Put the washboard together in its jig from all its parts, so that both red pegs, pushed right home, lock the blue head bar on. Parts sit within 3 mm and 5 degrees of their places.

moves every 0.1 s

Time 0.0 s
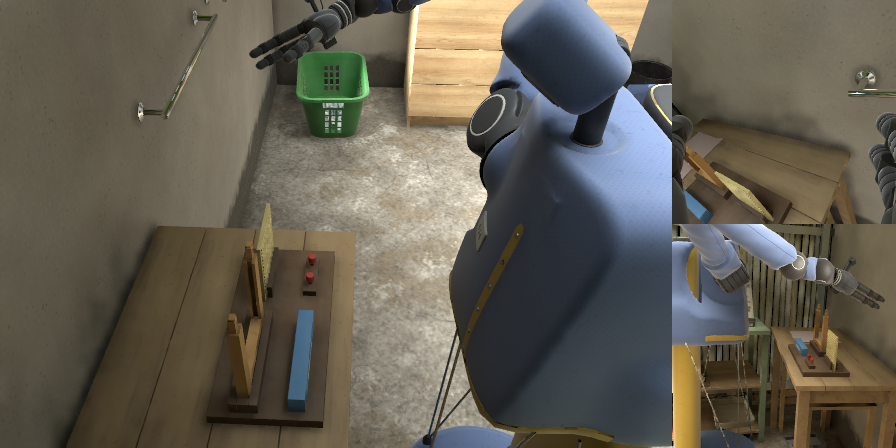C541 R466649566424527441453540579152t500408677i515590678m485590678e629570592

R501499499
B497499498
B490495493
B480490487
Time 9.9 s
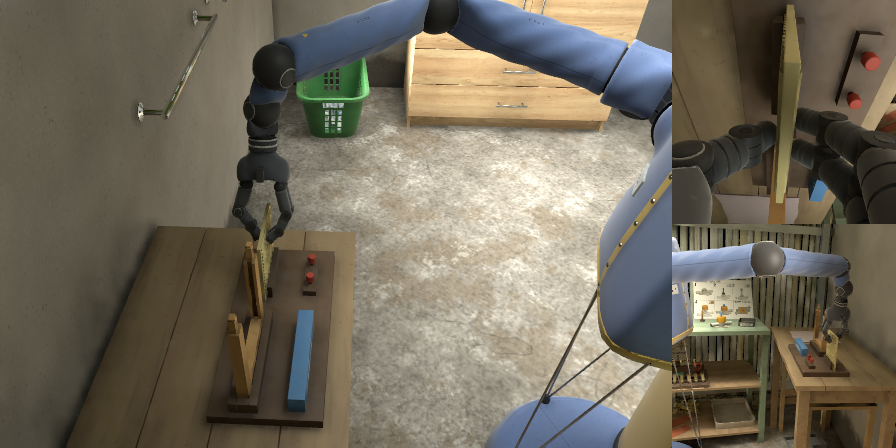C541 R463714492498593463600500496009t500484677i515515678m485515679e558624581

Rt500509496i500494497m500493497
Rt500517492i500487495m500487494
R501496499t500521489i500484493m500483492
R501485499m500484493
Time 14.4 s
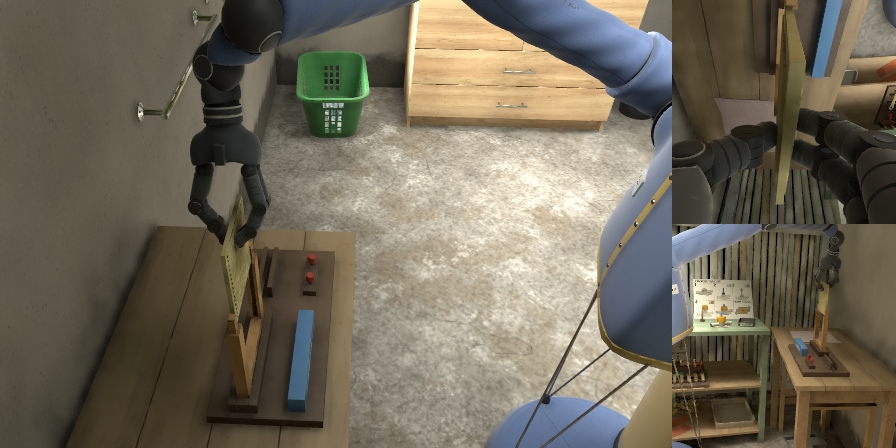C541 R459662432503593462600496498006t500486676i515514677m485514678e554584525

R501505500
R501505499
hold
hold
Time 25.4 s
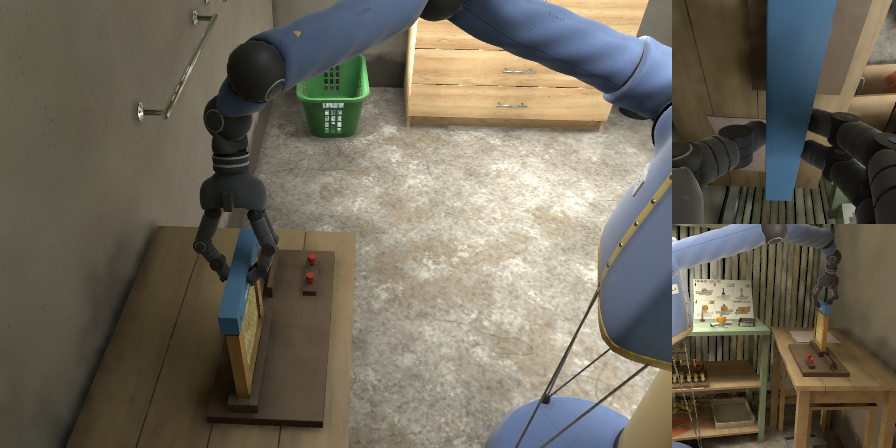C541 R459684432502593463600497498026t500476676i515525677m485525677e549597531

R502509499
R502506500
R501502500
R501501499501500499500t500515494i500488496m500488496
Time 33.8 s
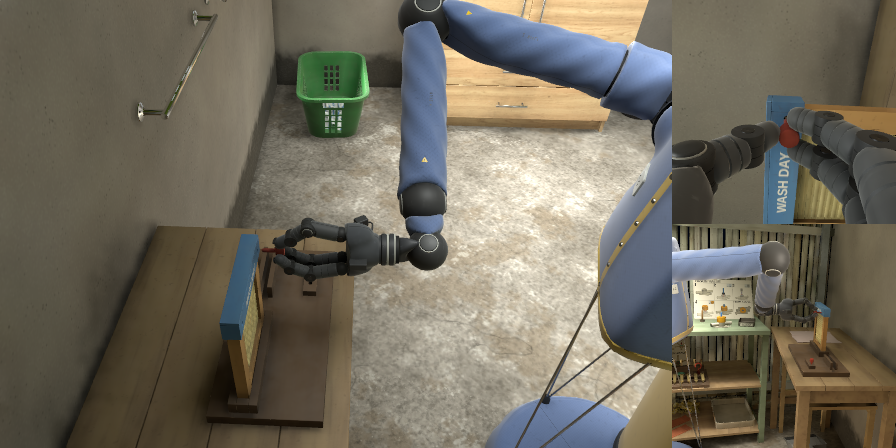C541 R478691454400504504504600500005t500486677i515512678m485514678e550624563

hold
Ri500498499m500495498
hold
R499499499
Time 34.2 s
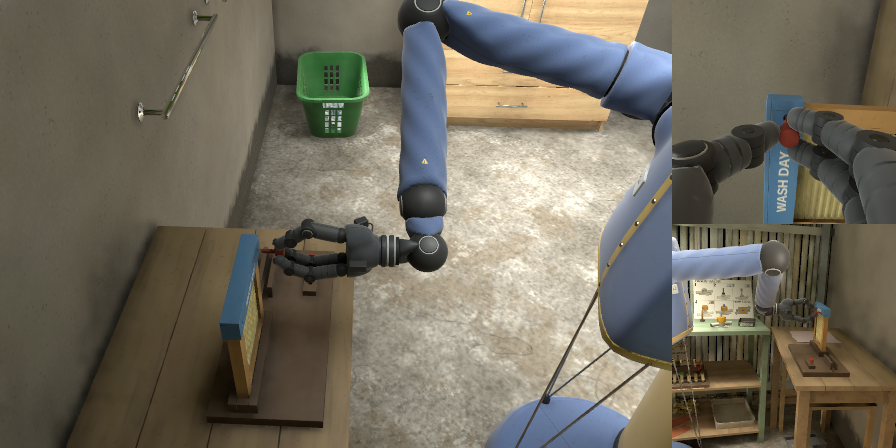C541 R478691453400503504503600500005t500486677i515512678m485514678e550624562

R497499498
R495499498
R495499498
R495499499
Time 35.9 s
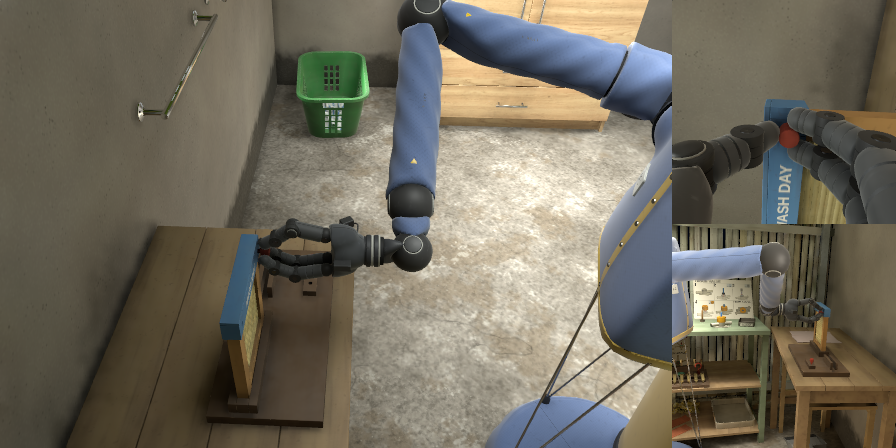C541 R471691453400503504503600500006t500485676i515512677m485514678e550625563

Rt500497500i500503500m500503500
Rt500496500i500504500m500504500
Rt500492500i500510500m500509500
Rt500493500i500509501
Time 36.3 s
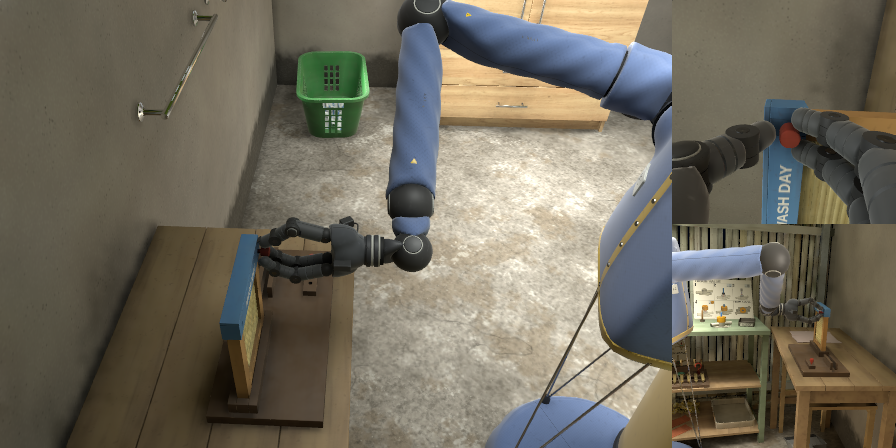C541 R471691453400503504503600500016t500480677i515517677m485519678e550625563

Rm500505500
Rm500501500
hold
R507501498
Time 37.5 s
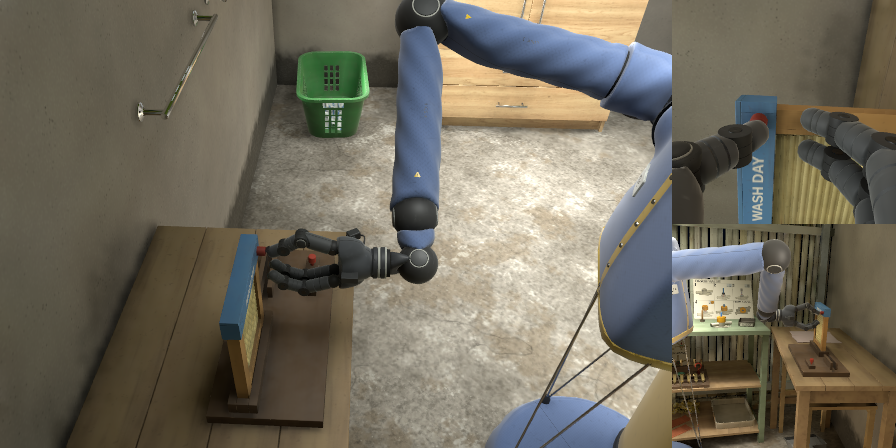C541 R474699453400503505503600500026t500475676i515524678m485524678e548622557

hold
R500499498
hold
hold
hold
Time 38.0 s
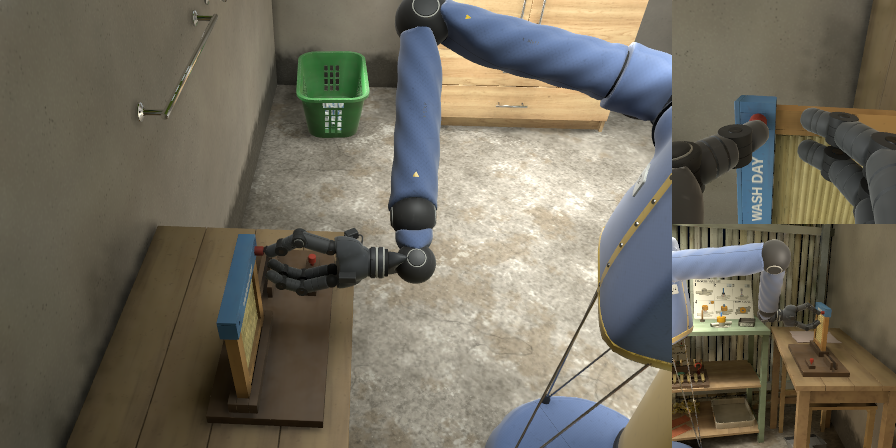C541 R473699453400503504503600500026t500475676i515524678m485524678e548622557

hold
hold
R505499498t500497500i500502500m500502500
R510499498
R517499498
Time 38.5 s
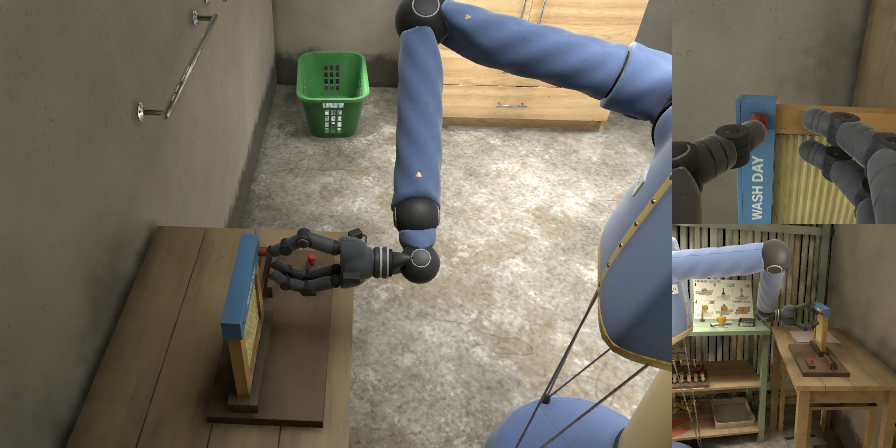C541 R475699453400503504503600500029t500473676i515525678m485525678e548622557

R521499499500499499500
R520501505501493495500
R515504511501486490500t500501500
R509506517502481486500
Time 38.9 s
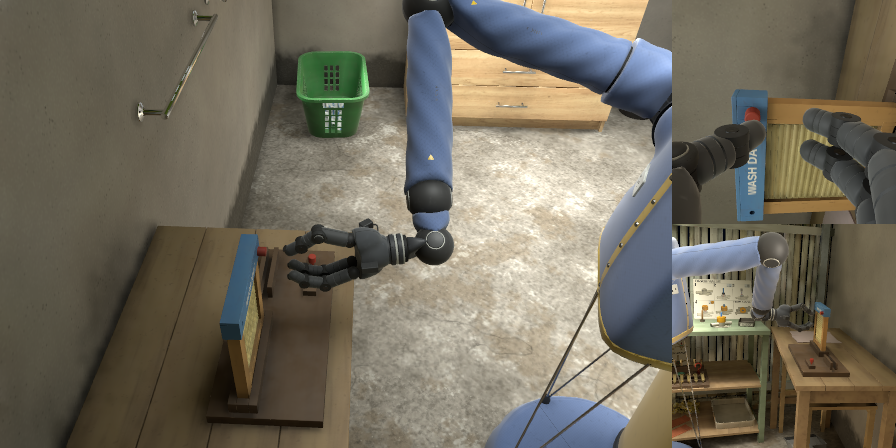C541 R483701456401513491513599502030t500473676i515525678m485526678e552617564

R504506518503478483500e538474563
R501507520504477482500
R500508520506477481500
R501510521508478480500e539478545
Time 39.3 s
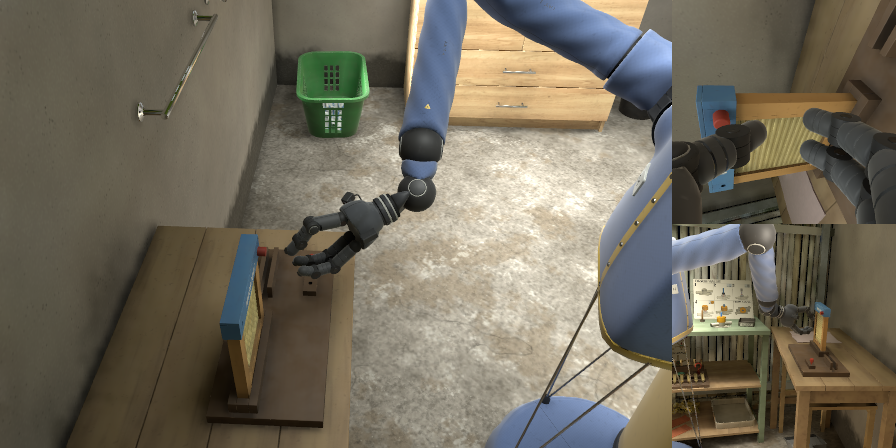C541 R484705464415538463534592517030t500473676i515526678m485526678e567605587

R501509523510480479500e535490541
R500510526512484478500e526485524
R500512527514488476500
R501512526516495475500
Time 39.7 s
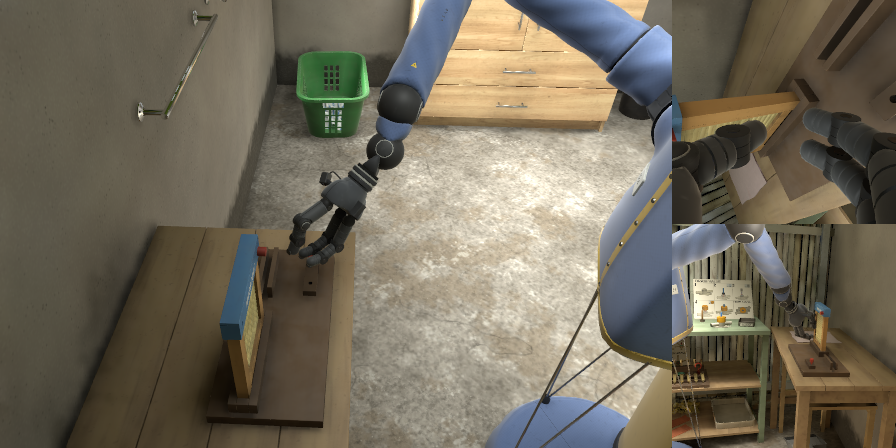C541 R485712475441568458555573541030t500473676i515526678m485526678e578597596

R501513525516502474500
R501512524515509475500
R501511523514515477500e482474452
R500510521512519479500e480482453
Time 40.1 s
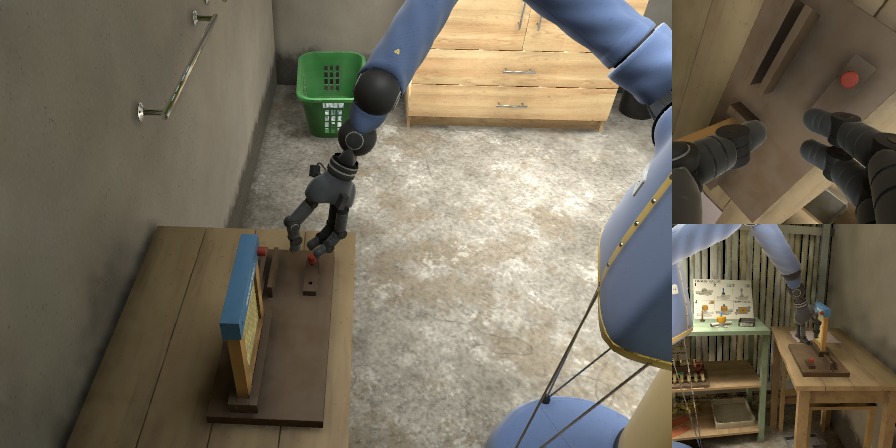C541 R486718486464591480581541541030t500473676i515526678m485526678e574584581

R500510519510521480500e479493458
R500509518508522480500e479502464
R500509517506523481500e480508470
R499509515504522483500e482512476
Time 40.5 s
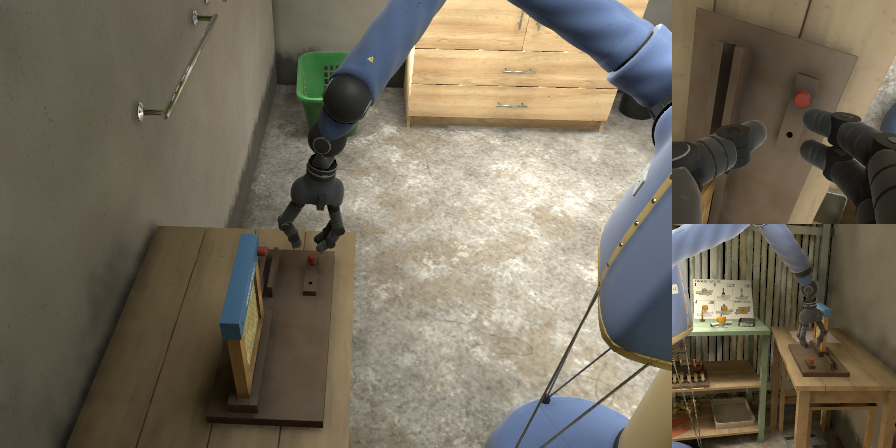C541 R487723495487599497598513514030t500473676i515526678m485526678e566583567

R500508512503520485500
R500510508502514489500
R500513505502508494500
R501511502
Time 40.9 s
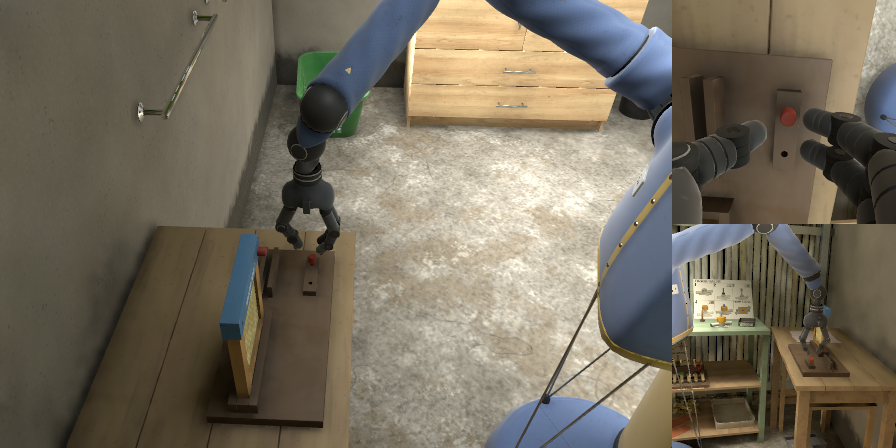C541 R487728498500600500600500497030t500473676i515526678m485526678e561588562

hold
R500499498500500500500
hold
Rt500502500i500497500m500497500
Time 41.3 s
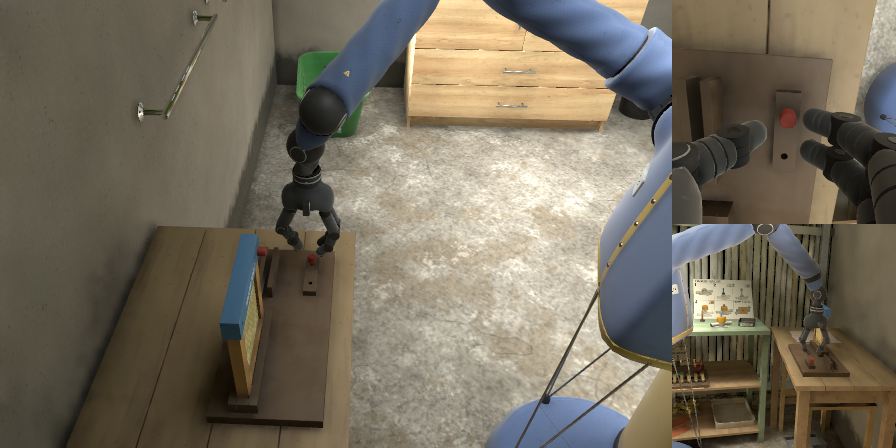C541 R487729498501600500600499497030t500473676i515526678m485526678e560589562

R500507499t500501500i500498500m500498500
R501516499t500504499i500496499m500496499
R501521499t500501500i500499500m500499500
R500519499t500502499i500497499m500498499
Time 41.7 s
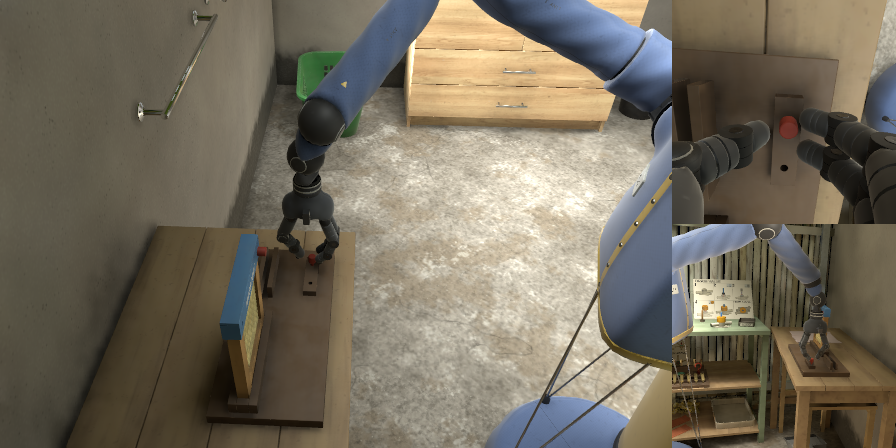C541 R487736498501600500600499497024t500476676i515523678m485523678e559593562

R500511499t500500501i500499500m500499500
R501504499t500503500i500495500m500496500
Rt500503501
Rt500500501i500501500m500501500
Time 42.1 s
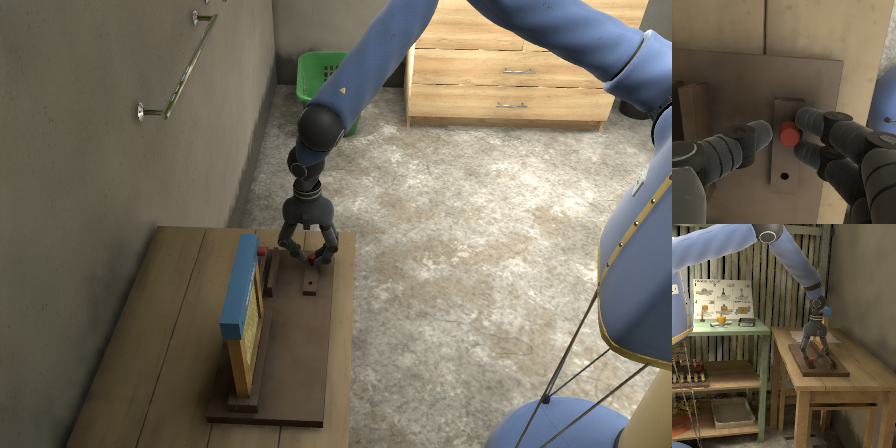C541 R487738498501600500600499497018t500479676i515518678m485520678e558596562

Rt500503499i500498499m500498499
R500499499t500501500i500499500m500499500
Rt500502500i500499501m500499501
Rt500504501i500497501m500497501
Rt500505500i500495500m500496500
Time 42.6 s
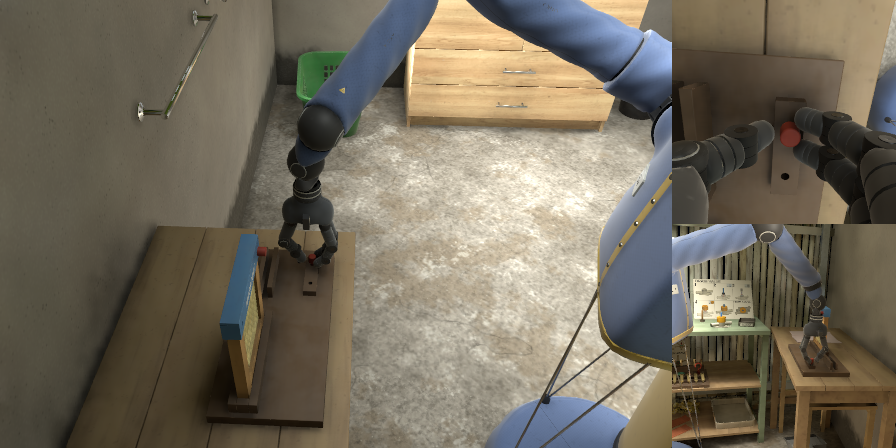C541 R486738498501600500600499497015t500481677i515518678m485519678e558596562

Rt500505500i500494500m500494500
Rt500506500i500494500m500495500
Rt500501500i500495500m500498500
Rt500502499i500498499m500498499
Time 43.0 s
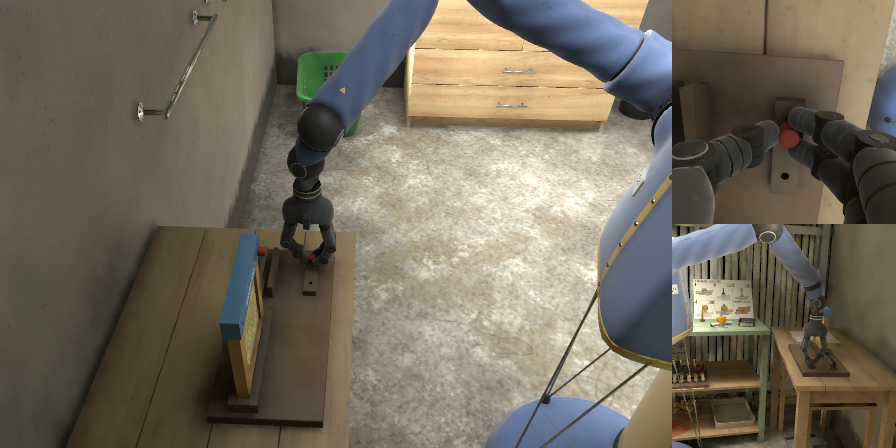C541 R486738498501600500600499497006t500485677i515513679m485515679e558596562

Rt500505497i500497498m500496498
Rt500507497m500495498
Rt500507497i500496498m500494498
R501498499t500506498
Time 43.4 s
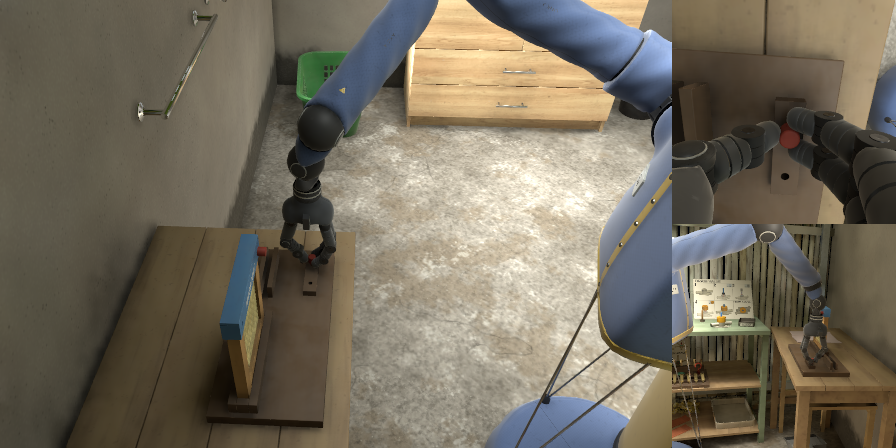C541 R486738498501600500600499497005t500486676i515512678m485515678e558596562

R501490499
R501480498500500501500i500497499
R500473490500495505500e508481499
R500472480499487509500
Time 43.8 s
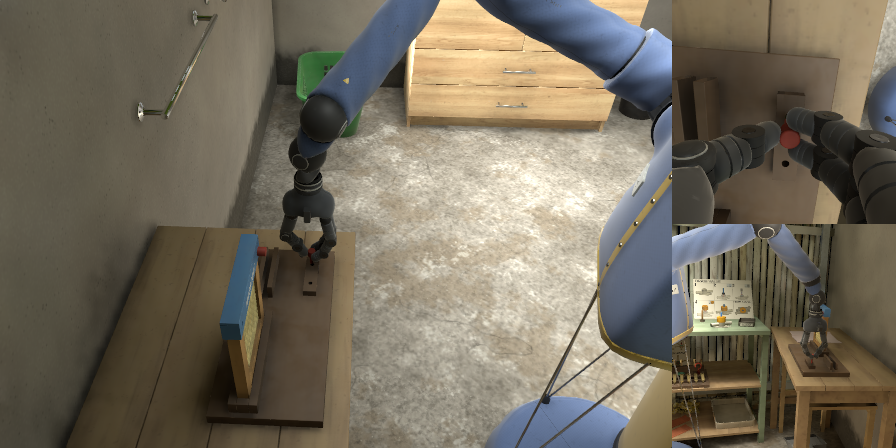C541 R486732497497600500600503499004t500486676i515511678m485515678e560591562

R501475471499481513500
R501480466498478516500
R500483463496477518500
R499483462493478519500e511495517
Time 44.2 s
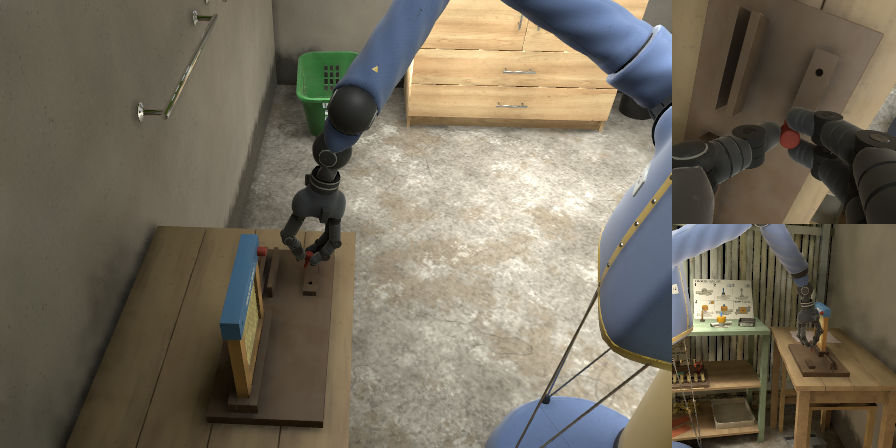C541 R486723483476597493592525529004t500486676i515511678m485515678e565583564

R500482460491479519500
R500480456489480520500
R499479452487484522500
R499478448485489523500e500525525
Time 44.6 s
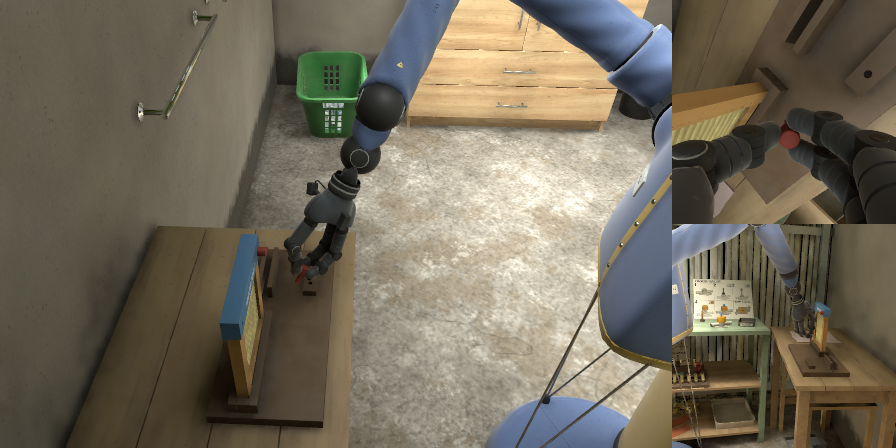C541 R485714464455584470570554547004t500486676i515511678m485515678e568585572

R499478446484496524500e493529516
R499477443483503524500e485534504
R499479445484510524500e477535487
R500481448486515523500e470533467
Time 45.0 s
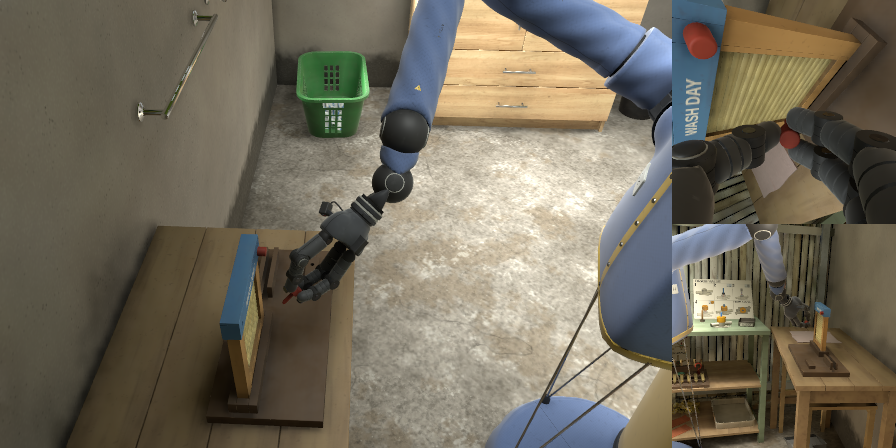C541 R483704441430556456547583531004t500486676i515511678m485515678e562595571

R500484455489517520500e469528455
R500487462492517517500e469532450
R501489469494516515500
R501492477496513511500
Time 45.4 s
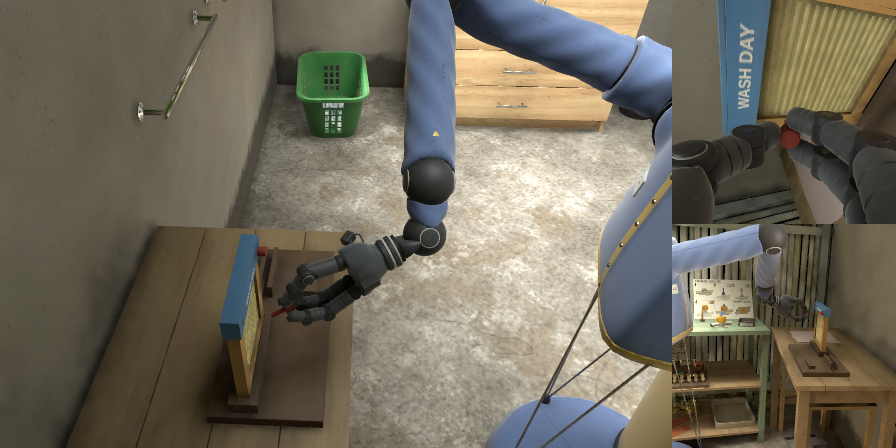C541 R483698425410531470529595511004t500486676i515511678m485515678e550608552

R500495485498509507500e482548479
R500496489499507506500e486544483
R500496489499507506500e487548482
R501497488499507505500e489564485
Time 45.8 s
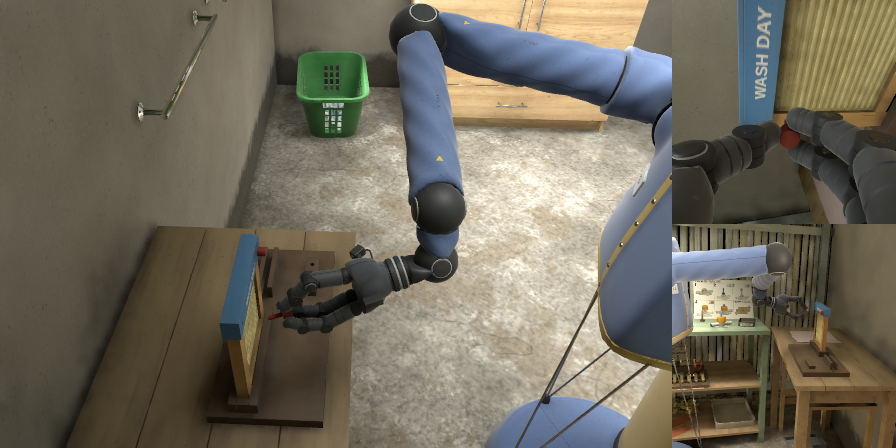C541 R483696420405523478522597506004t500486676i515511678m485515678e543628544

R500497488499507505500e492575487
R500498489499507506500e497579487
R500498489499507506500e501577484
R498497487499509507500e504574478
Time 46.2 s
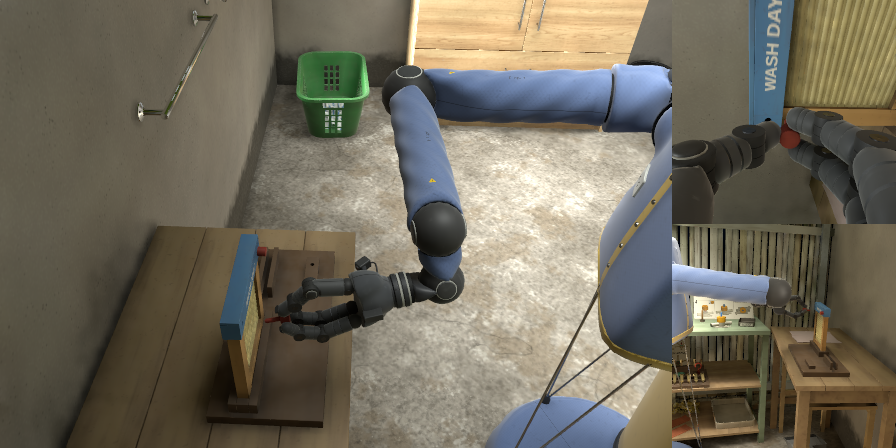C541 R482694416402516487516599503004t500486676i515511678m485515678e542661539

R497495483499512509500i500498499m500493497e504558471
R497495481499513509500e503537467
R493496485500509508500e498508471
R486498492500505505500e494486481
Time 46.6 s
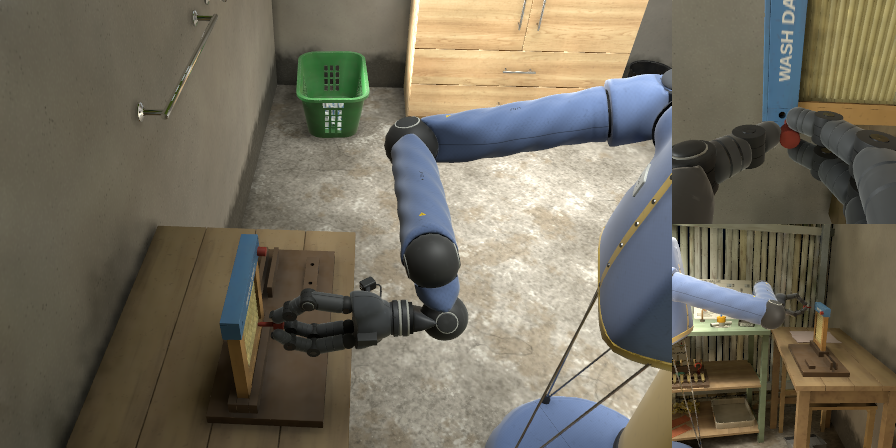C541 R480692410400506502506600500004t500486676i515511677m485514678e543680527

R487498497
R495499500500501501500t500505498i500499500m500494498
Rt500504499
Rm500495498
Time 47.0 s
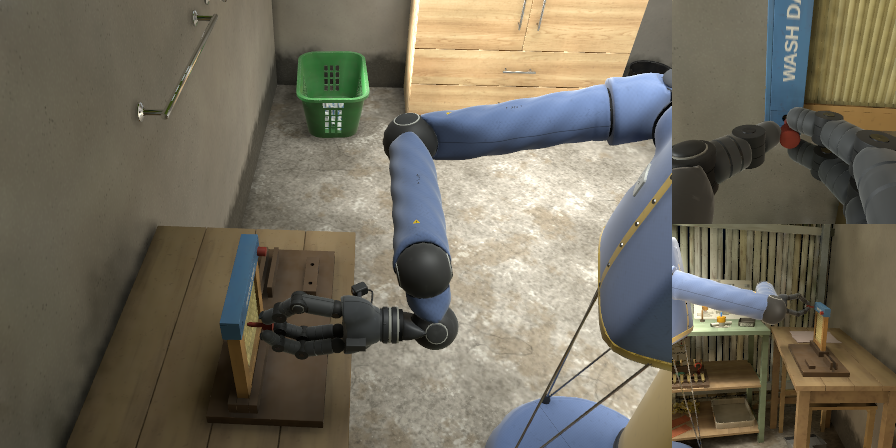C541 R476691409400503504503600500004t500486676i515512678m485515678e542676524

hold
R499499499
R497498499
R496497499
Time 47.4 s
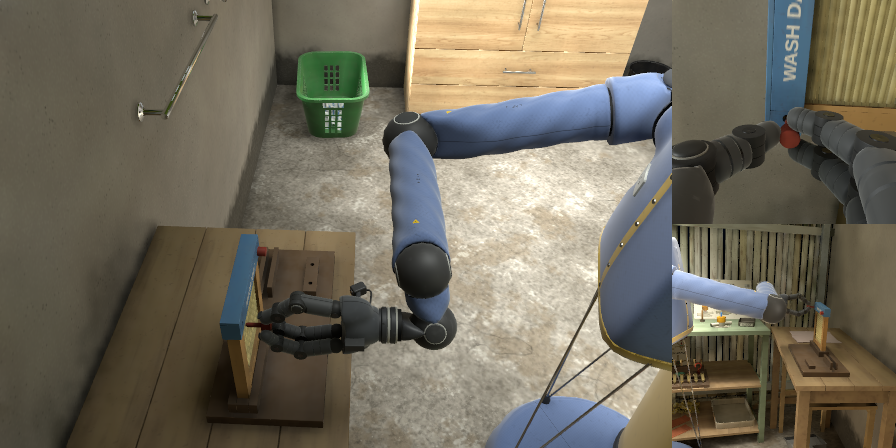C541 R475691409400503504503600500005t500486677i515512678m485515678e542675524

R496498499
R496499499
R496499500
R496499500
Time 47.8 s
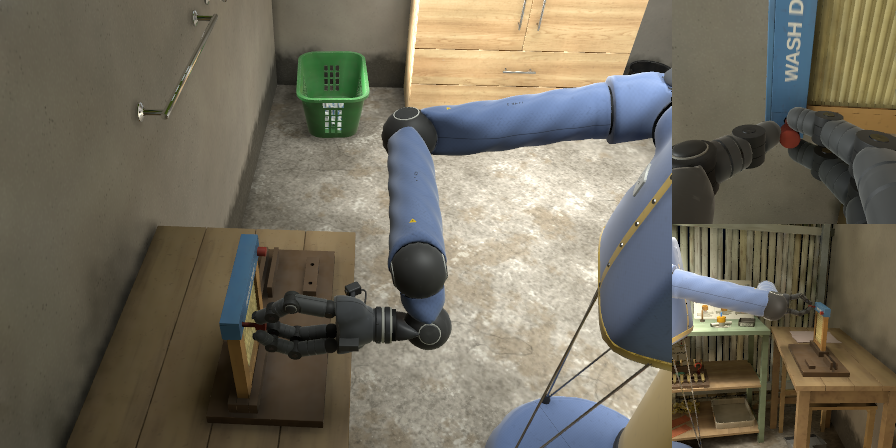C541 R473691409400503504503600500005t500486677i515512678m485515678e541672524

R496499500
R496499500
R495498500
R495498499
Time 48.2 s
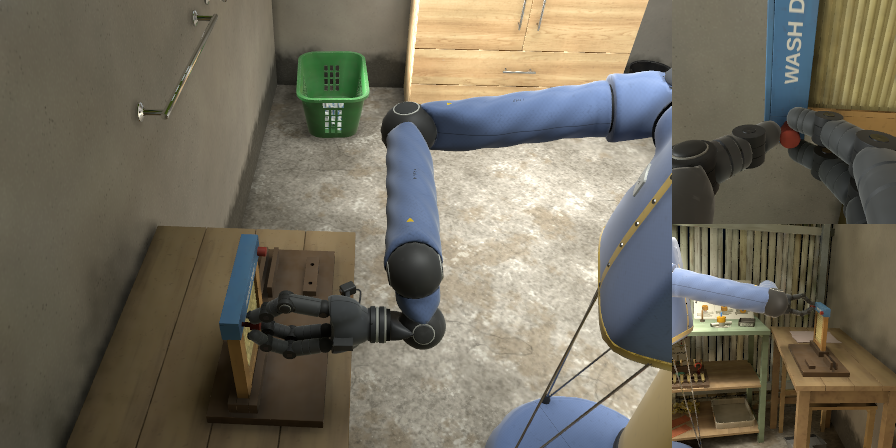C541 R471691409400503504503600500005t500486677i515512678m485515678e541668523

R496499499
R497499500
R499499500
hold
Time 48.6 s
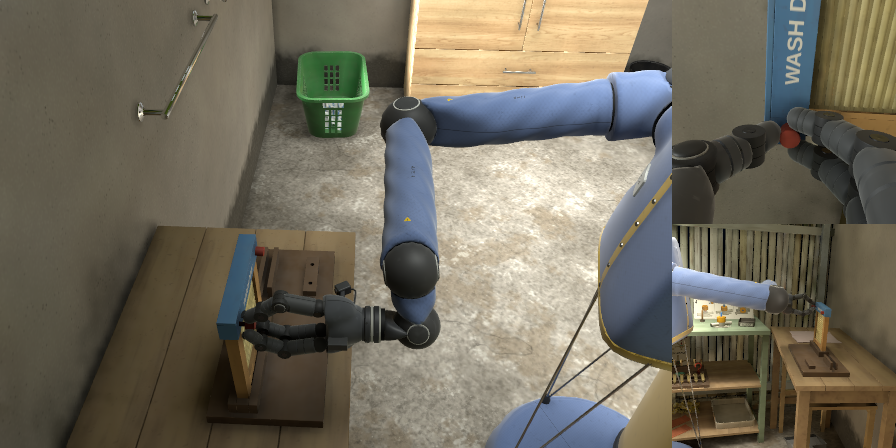C541 R469691409400503504503600500005t500486677i515512678m485515678e540666523

hold
hold
hold
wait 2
R502498500
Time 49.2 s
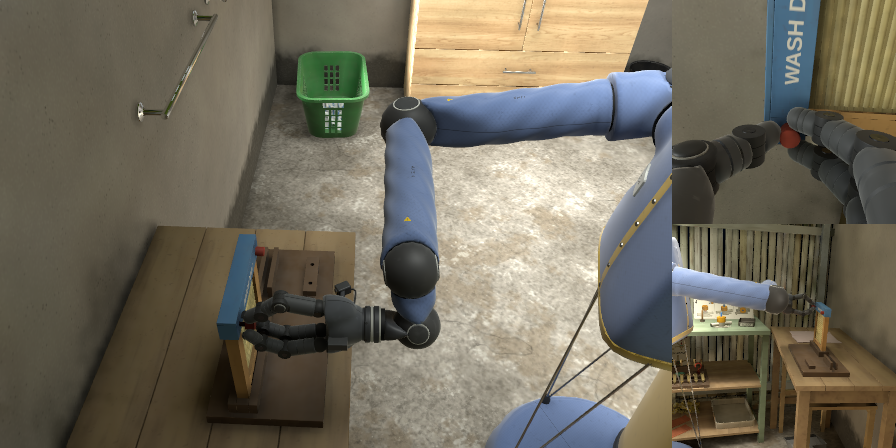C541 R469691409400504504504600500005t500486677i515512678m485515678e540666523

hold
hold
R501499499
hold
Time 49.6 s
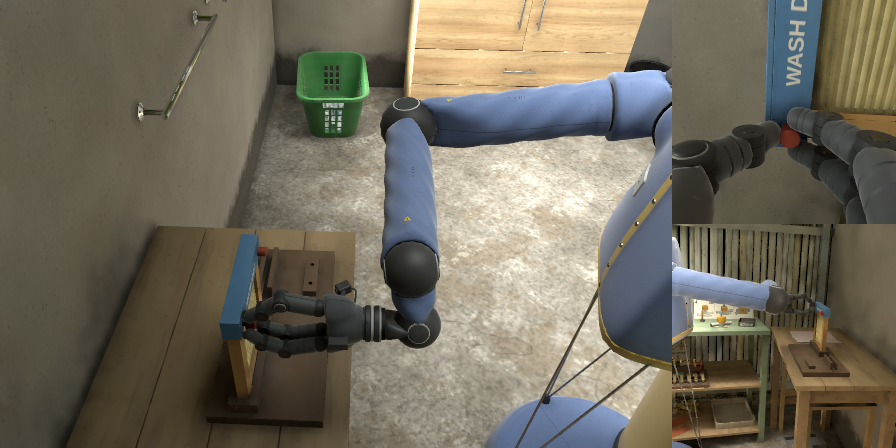C541 R469691409400504504504600500005t500486677i515512678m485515678e540666523

hold
Rt500502499i500499500m500497499
Rt500501500i500499500m500499500
Rt500499500i500501500m500501500
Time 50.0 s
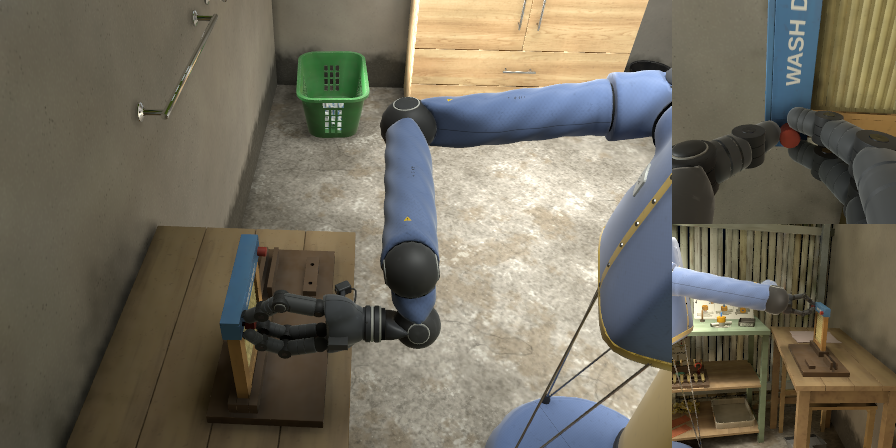C541 R469691409400504504504600500005t500486677i515512678m485515678e540666523

Rt500497500i500503500m500503500
Rt500496500i500505500m500504500
Rt500492500i500509500m500507500
Rt500491500i500510500m500509500
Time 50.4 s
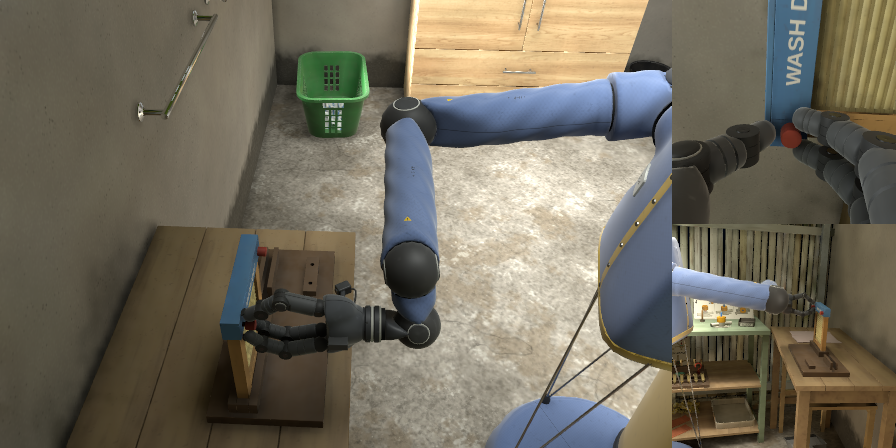C541 R469691409400504504504600500017t500479677i515518678m485520678e540666523

Rt500494500i500507500m500507500
Rm500502500
Rm500499500
R505500499
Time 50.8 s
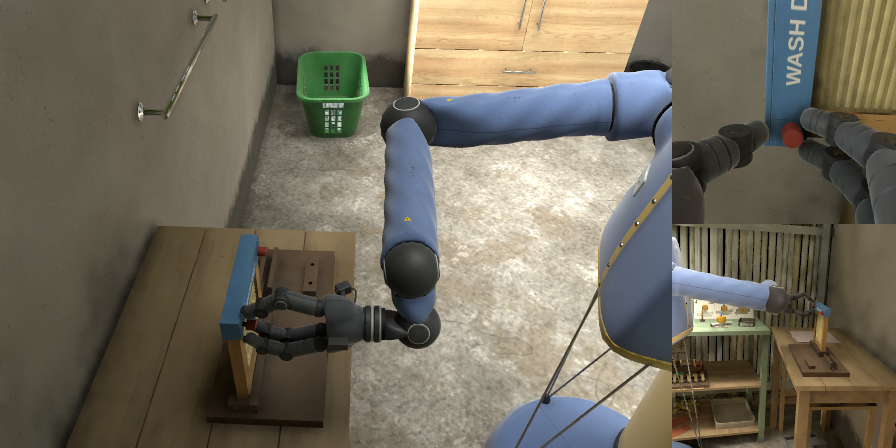C541 R469691409400504504504600500026t500475677i515524678m485524678e540666523

R514502499
R519508499
R516516499
R508518499
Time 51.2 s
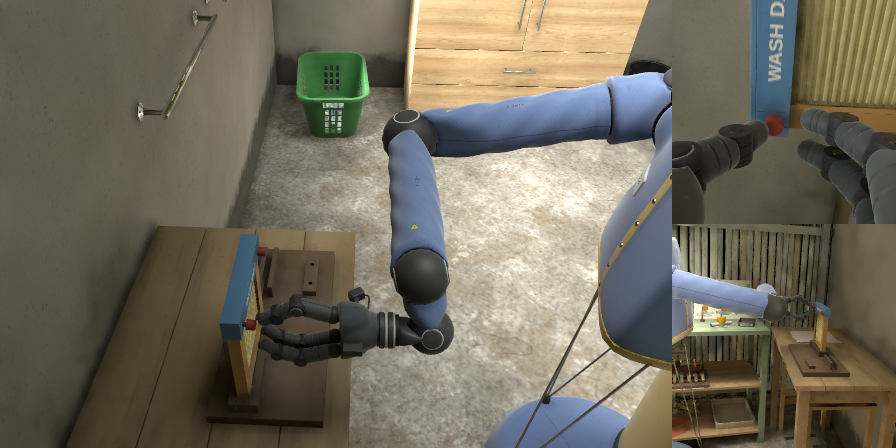C541 R475696409400504504504600500026t500475677i515524678m485524678e542674524

R499512499
R493505500
R492501500
R494499500
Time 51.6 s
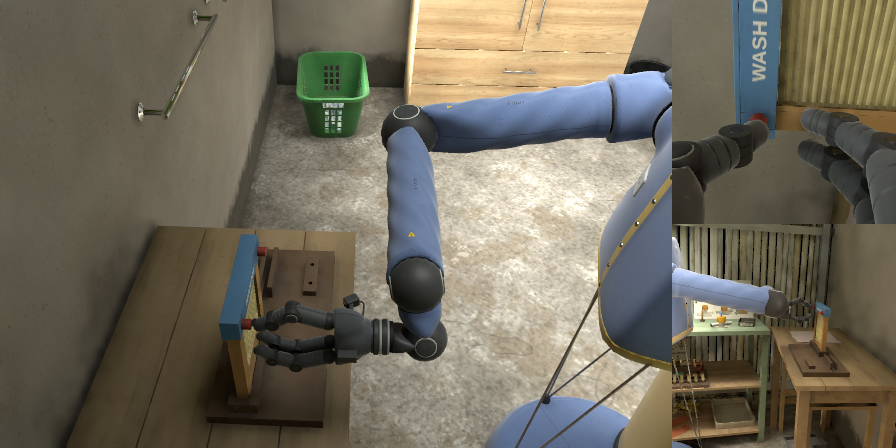C541 R473699409400503504503600500026t500475677i515524678m485524678e541670523

R497498500
hold
hold
hold
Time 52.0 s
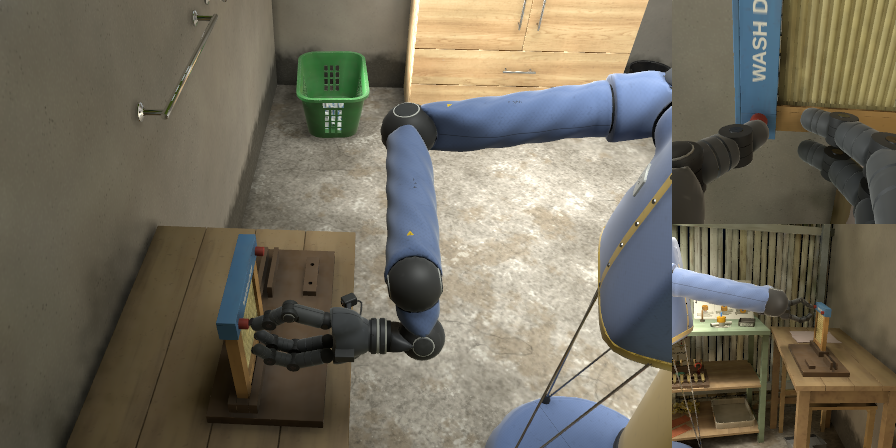C541 R472699409400503504503600500026t500475677i515524678m485524678e541669523

R505499499
R509499499t500496500i500503500m500503500
R513499499t500493500i500507500m500507500
R517498499
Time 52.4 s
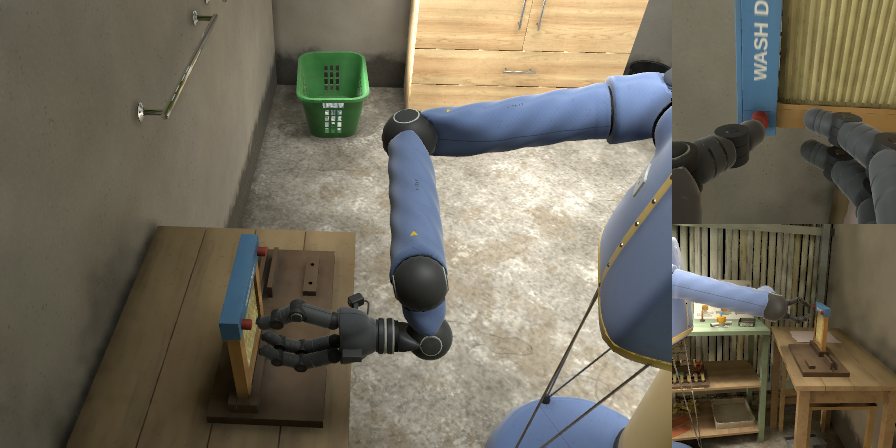C541 R475699409400504504504600500034t500471677i515528678m485528678e542673523

R525494498
R531489497
R531483497
R527478498
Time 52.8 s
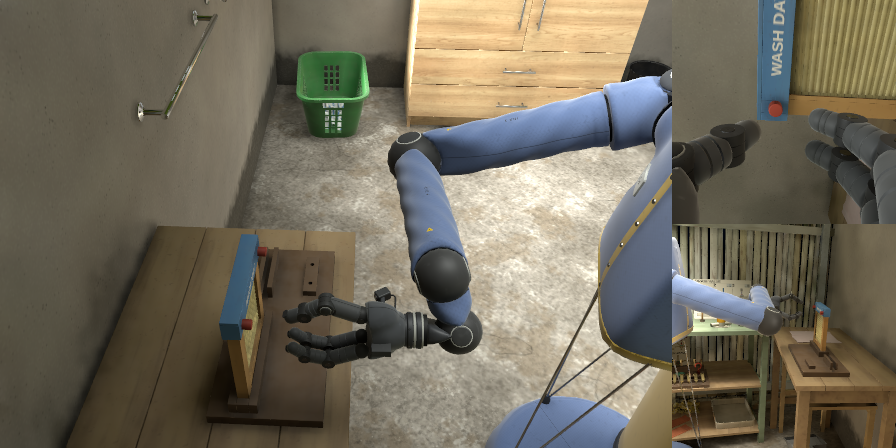C541 R487693409400504504504600500040t500468677i515530678m485531678e546688525

R521481499
R514487499
R507493498
hold
